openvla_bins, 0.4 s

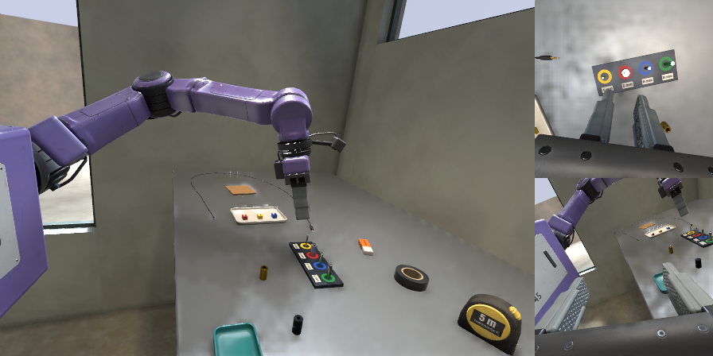R -74 143 166, -20 -22 96, 95 20 25, 94. L 76 70 579, 15 96 23, -15 25 -96, 28. Camera 326, 10 -96 -27

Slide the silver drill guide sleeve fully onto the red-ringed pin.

done
